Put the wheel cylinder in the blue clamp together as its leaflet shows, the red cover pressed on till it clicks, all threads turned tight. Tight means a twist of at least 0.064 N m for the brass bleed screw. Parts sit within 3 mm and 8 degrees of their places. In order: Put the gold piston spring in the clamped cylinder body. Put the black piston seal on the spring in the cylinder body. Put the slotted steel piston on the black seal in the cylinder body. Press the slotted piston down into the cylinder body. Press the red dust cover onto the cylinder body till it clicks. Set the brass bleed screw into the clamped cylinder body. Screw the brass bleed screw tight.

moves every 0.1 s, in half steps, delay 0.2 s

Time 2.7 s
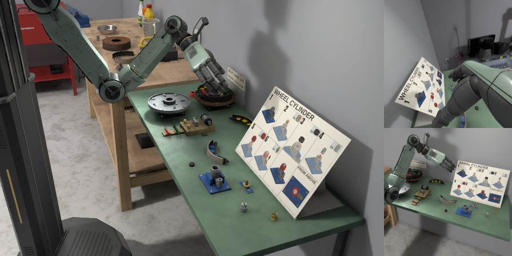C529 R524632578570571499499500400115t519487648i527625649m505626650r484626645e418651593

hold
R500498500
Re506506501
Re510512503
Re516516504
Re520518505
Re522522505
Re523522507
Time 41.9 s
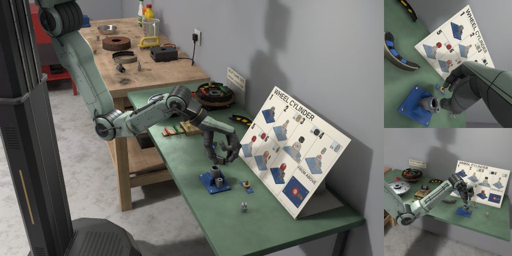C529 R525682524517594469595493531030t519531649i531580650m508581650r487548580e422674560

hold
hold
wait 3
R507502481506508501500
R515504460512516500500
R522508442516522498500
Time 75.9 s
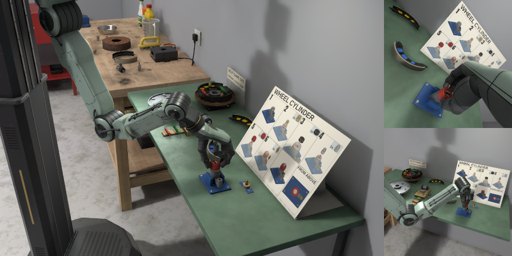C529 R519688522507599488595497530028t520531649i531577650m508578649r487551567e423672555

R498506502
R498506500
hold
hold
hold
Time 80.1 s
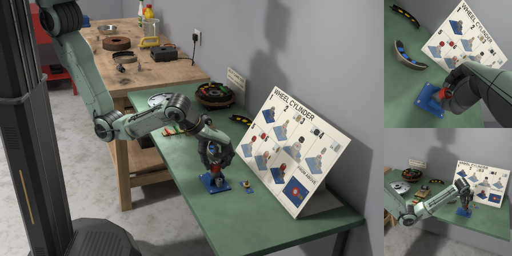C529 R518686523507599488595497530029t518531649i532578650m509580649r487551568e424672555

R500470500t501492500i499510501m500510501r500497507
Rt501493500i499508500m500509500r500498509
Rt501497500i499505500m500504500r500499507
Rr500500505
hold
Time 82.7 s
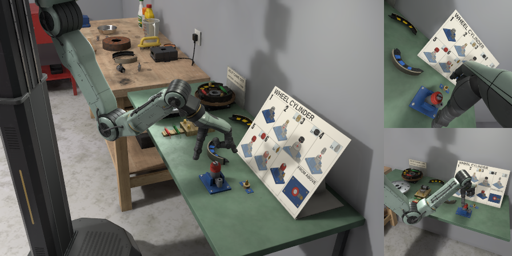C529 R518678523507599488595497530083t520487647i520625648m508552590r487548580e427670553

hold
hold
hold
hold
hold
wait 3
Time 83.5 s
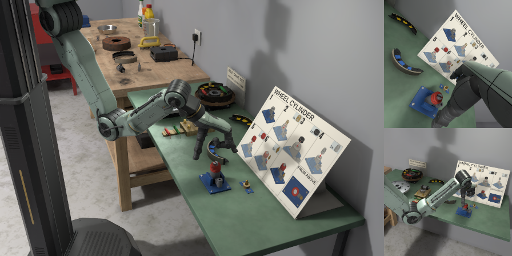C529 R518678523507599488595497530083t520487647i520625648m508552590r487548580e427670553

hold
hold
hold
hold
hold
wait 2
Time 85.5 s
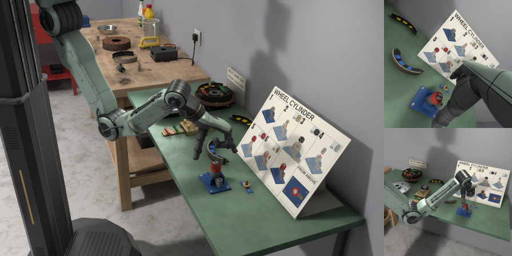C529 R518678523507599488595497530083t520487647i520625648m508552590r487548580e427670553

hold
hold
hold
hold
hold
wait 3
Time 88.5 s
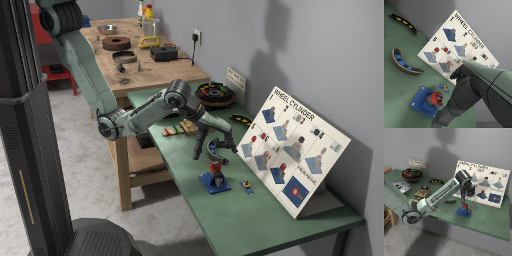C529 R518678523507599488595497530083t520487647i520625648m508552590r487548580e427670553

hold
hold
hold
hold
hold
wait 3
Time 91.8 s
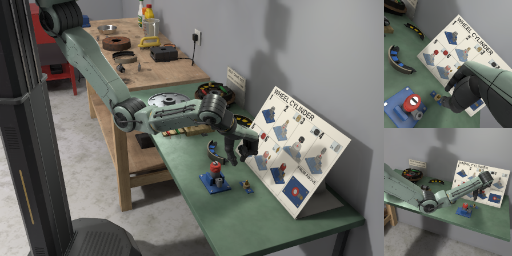C529 R539681516505600498580497559000t520543646i522567648m508552589r487548579e446651539

R521516493502492500500i499504501
R521516495502492500500
R521514495502490500500
R517516494502492500500
R513516496502492500500
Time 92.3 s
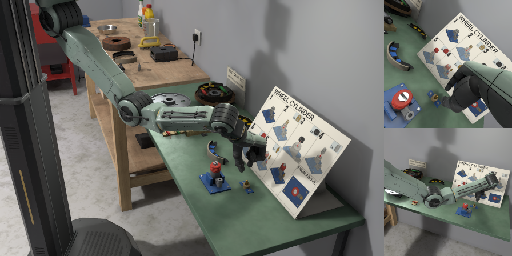C529 R545685515504600501575496567009t520536649i521576650m508553590r487548579e452643536

R508514497502494500500
R504514499500496500500
R502516500500496500500
R502514500502494500500
R504512499502494500500
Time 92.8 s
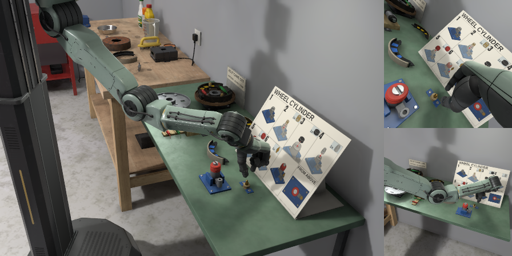C529 R547689514503600502571496570009t520536649i521576650m508553590r487548579e455638534

R502514498500496500500
R500510500500498500500
R500502500
hold
hold
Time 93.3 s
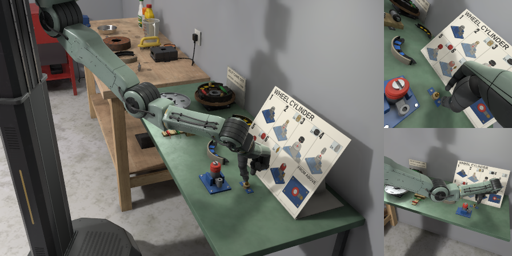C529 R547692514503600503568495573009t520536649i521576650m508553590r487548579e456635533

hold
hold
hold
hold
hold
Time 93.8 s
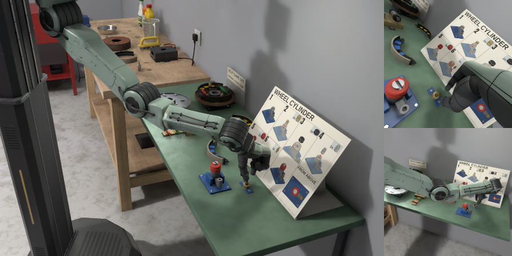C529 R547692514503600503568495573009t520536649i521576650m508553590r487548579e456635533

hold
hold
hold
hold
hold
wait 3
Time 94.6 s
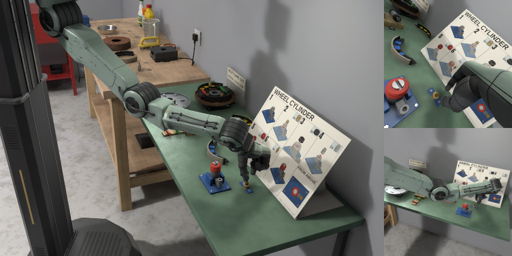C529 R547692514503600503568495573009t520536649i521576650m508553590r487548579e456635533

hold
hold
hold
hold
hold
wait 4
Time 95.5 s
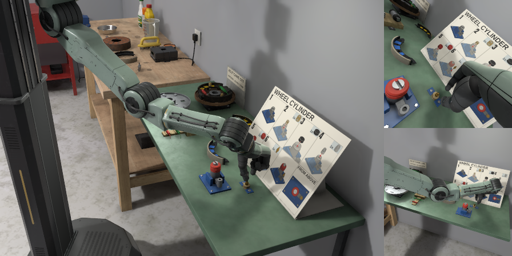C529 R547692514503600503568495573009t520536649i521576650m508553590r487548579e456635533

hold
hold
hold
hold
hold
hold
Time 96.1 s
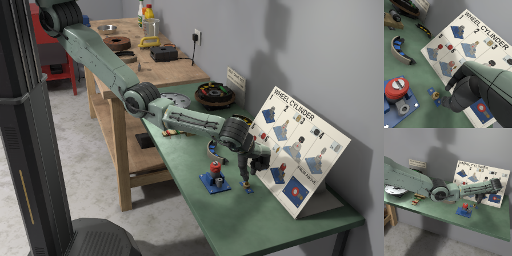C529 R547692514503600503568495573009t520536649i521576650m508553590r487548579e456635533

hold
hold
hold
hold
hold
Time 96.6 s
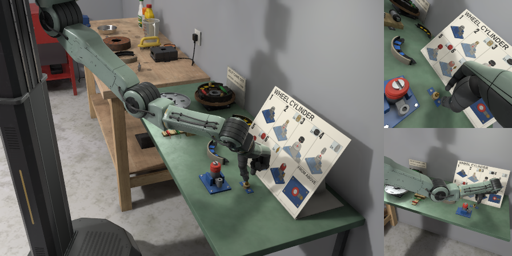C529 R547692514503600503568495573009t520536649i521576650m508553590r487548579e456635533

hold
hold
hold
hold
R499516510
R496530518
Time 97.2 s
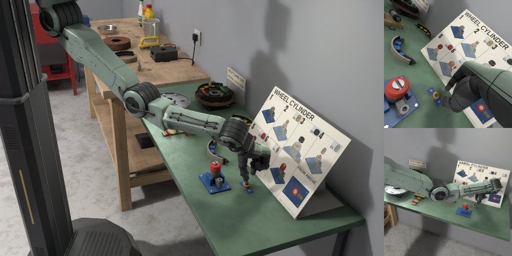C529 R547692514503600503568495573009t520536649i521576650m508553590r487548579e456635533

R496534518
R497530510
R498528504
R500524502
R502514500
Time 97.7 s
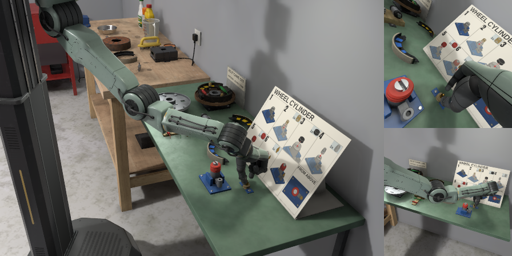C529 R547699517503600503568496573009t520536649i521576650m508553590r487548579e455638535

R500504500
hold
hold
hold
hold
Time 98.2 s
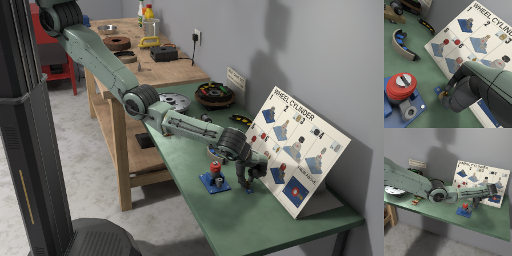C529 R547702517503600503568495573009t520536649i521576650m508553590r487548579e455638535

hold
hold
hold
hold
hold
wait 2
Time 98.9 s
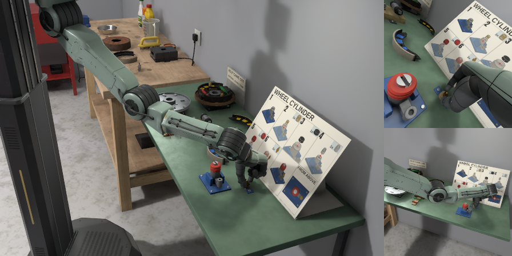C529 R547702517503600503568495573009t520536649i521576650m508553590r487548579e455638535

hold
hold
hold
hold
hold
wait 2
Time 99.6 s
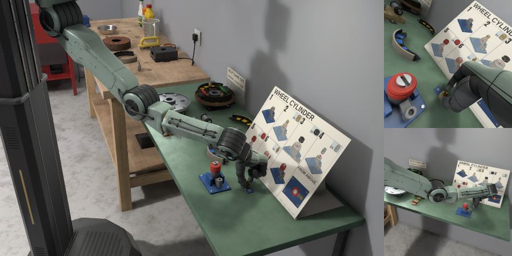C529 R547702517503600503568495573009t520536649i521576650m508553590r487548579e455638535

hold
Rt500502500i500499500
R500502500t500505500i501496500
Rt500505500
Rt500505500i501496500
Rt500499500i500496500
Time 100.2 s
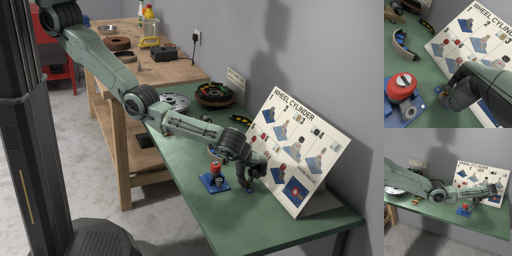C529 R547703517503600503568495573006t520538649i521575650m508553590r487548579e455638535

Ri500496500
Ri500496500
Ri500495500
Ri501495500
Ri501494500
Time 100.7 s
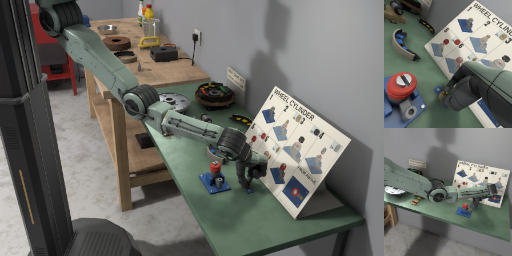C529 R547703517503600503568495573003t520539649i522569650m508552590r487548579e455638535

Rt500505499i501496498m500500499
Rt500510497i501492496m500500497r500500497
Rt501511497i502491496m500499496r500500496
Rt501512497i501489496m500500496
Ri502487496m500500496r500500497
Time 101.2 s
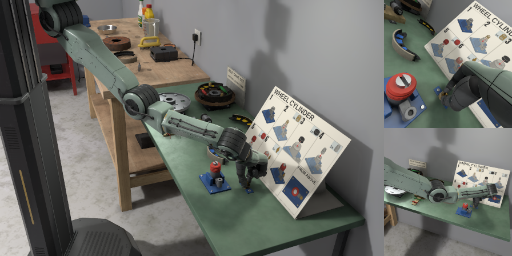C529 R547703517503600503568495573000t519540648i522566650m508553588r487548578e455638535

Rt502512497i502486496m500500496r500500497
Rt502513497i503485495m500500496r500500497
Rt502514496m500500496r500501497
Rt502515495i502484494m500500496r500501497
hold
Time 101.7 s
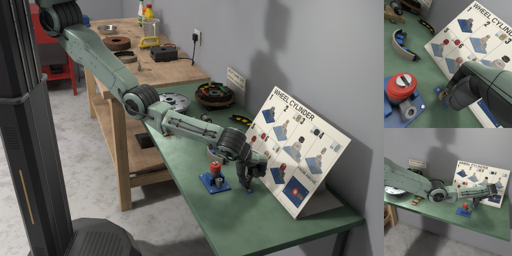C529 R547702517503600503568495573000t519541649i522565651m508552582r487548573e455638535

R500502500i502484494m500501497r500501497
R500498500
R500494500
R500488500t503515496m500501498r500502498
R500484500
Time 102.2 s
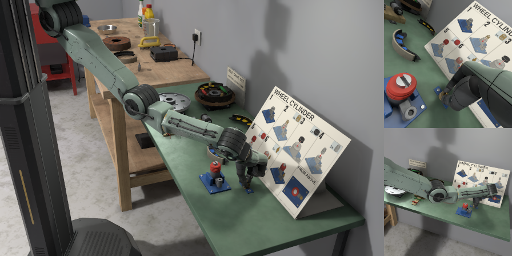C529 R547702517503600503568495573000t519541648i522565651m508553577r487550569e455638535

R500484500
R500484500
R500486500
R500490500
R500492500
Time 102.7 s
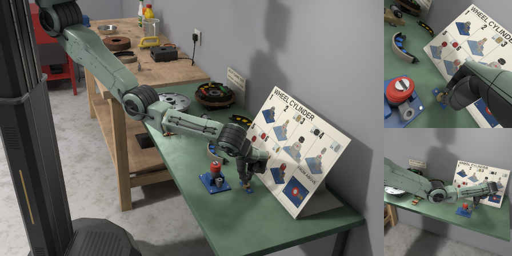C529 R547698517503600503568495573000t519541649i522565650m508554575r487552567e455638535

R500496500
hold
hold
hold
hold
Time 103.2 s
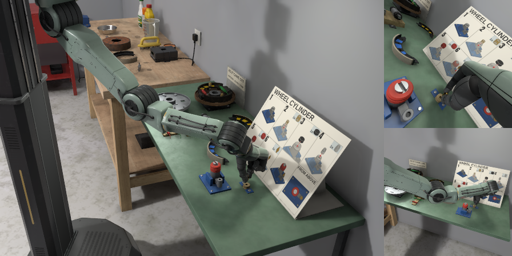C529 R547697517503600503568495573000t519541649i522565650m508554575r487552567e455638535

hold
hold
hold
R472486494500496500500
R443472489500490500500
R419468486500488500500
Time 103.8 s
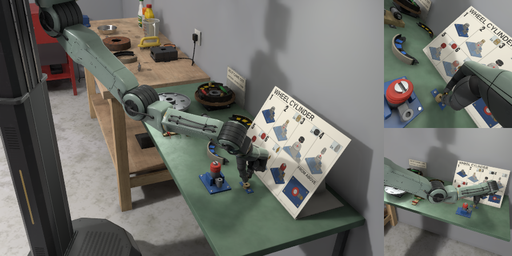C529 R546697517503600503568495573000t519541649i522565651m508554575r487552567e454640535

R409468486500486500500
R419478488502488502500
R440488492502492502500
R468496496502494502500
hold
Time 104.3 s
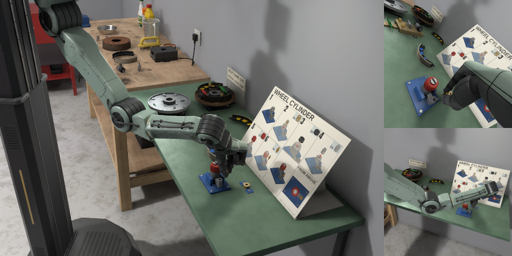C529 R525689513504600503560495580000t519541649i522565650m508554575r487552567e442652535

hold
R500500500500500502500
hold
hold
hold
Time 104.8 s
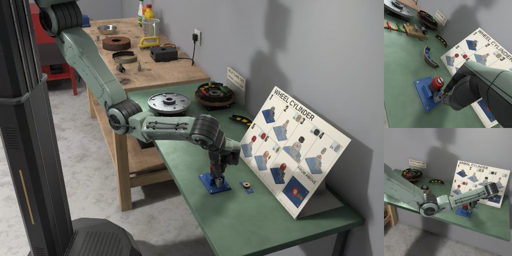C529 R523689513503600504559496581000t519541649i522565650m508554575r487552567e442652534

hold
Rt503516495
hold
hold
hold
hold
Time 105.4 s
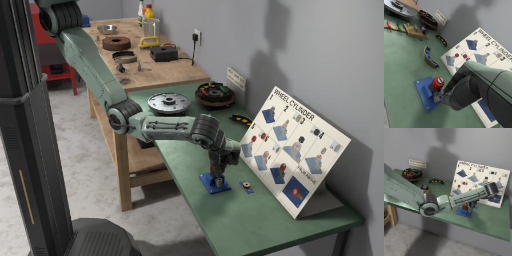C529 R523689513502600504559496581000t519541649i522565651m508554575r487552567e442652534

hold
hold
hold
hold
hold
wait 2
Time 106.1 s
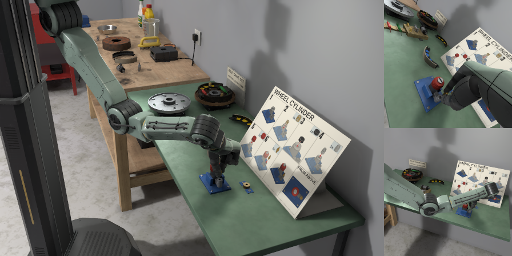C529 R523689513503600504559496581000t519541649i522565651m508554575r487552567e442652534

hold
hold
hold
hold
hold
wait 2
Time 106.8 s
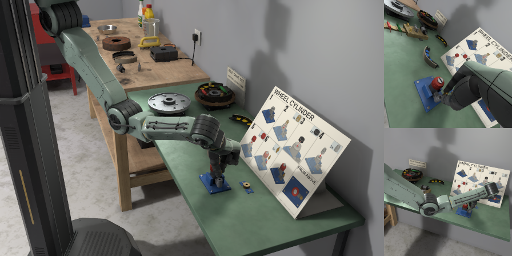C529 R523689513502600504559496581000t519541649i522565651m508554575r487552567e442652534

hold
hold
hold
R500510502
R499518504
R500520502
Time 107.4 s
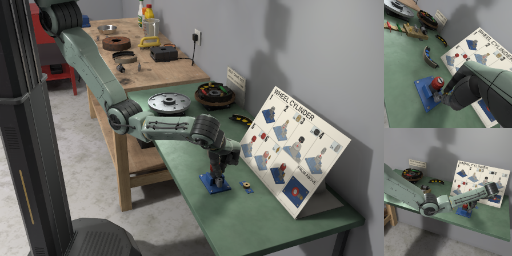C529 R523689513503600504559496581000t519541649i522565651m508554575r487552567e441652535

R502516500
R500510500
hold
hold
hold
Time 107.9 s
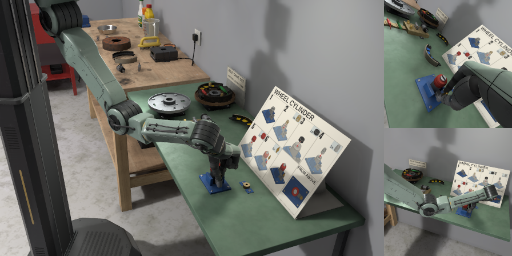C529 R523693513502600504559496581000t519541649i522565651m508554575r487552567e441653535

hold
hold
hold
R500500500
R500502500500504500500
R500502500500524500500i503485495
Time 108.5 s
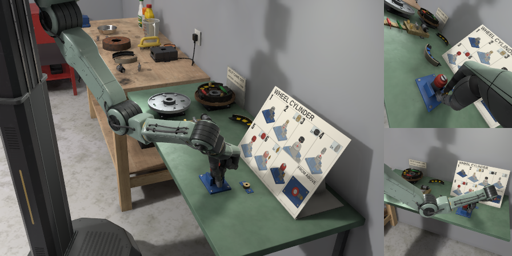C529 R523693513502600504559496581000t519541649i522565651m508554575r487552567e441653535

R500502500500544500500
R500502500500554500500
R500502500500556500500
R500502500500554500500
R498502500500554500500
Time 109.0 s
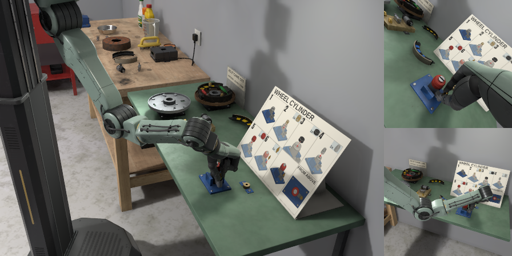C529 R523694513503600503582496557000t519541648i523566651m508554575r487552567e433662541

R498502500500556500500
R500502500498556500500
R500502500498554500500t504516495i501485494
R500502500500550500500
R500502500500532500500
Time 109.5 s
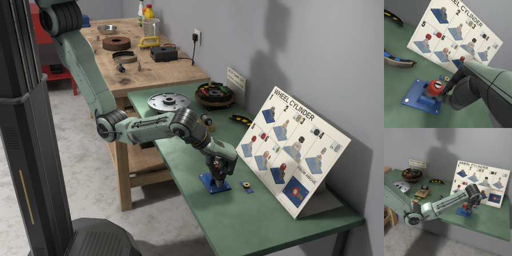C529 R523694512504600501600496509000t519542648i523566651m508554575r487552567e425670551

hold
hold
hold
hold
Rt504514495i502487495
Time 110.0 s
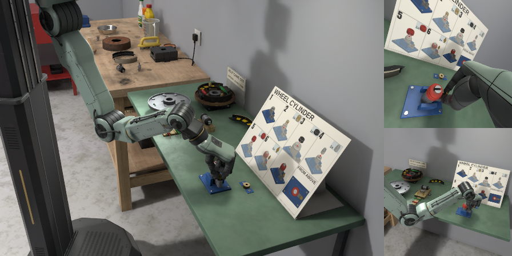C529 R523694512504600500599496489000t519542648i522566651m508554575r487552567e424671554

Rt502507498i501494498
R500500500t500499500i500501500
hold
Rt500499500
Rt500499500i500501500
Rt500498500i500502500
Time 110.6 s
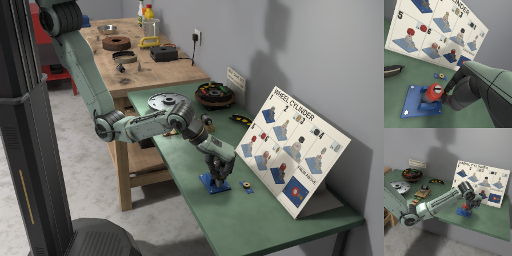C529 R523694512504600500599496489002t519540649i522568651m508554575r487552567e424671554

Rt500496500i499506499m500500502r500499502
Ri499507499r500498506
Rt500498500i499505500m500498508
Rt500501500m500498510r500499506
Rt500502500r500499506
